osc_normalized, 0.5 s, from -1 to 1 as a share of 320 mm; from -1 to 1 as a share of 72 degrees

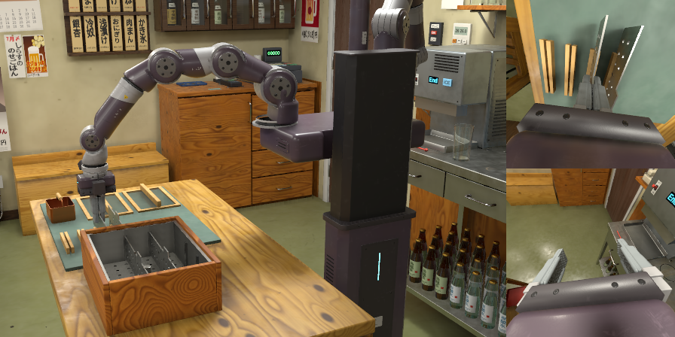R 372 -445 1181, 84 -22 -50, -11 -96 24, 94. L 160 684 894, 0 0 -100, 2 -100 0, 6. Base. Camera -1387 914 1464, 88 -40 -28, -41 -91 0

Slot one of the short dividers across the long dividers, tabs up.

[0.001, -0.001, -0.001, 0.000, 0.000, 0.000, -1.00, -0.139, -0.011, 0.323, 0.002, 0.005, -0.186, 0.99, 0.000, 0.000, 0.000]
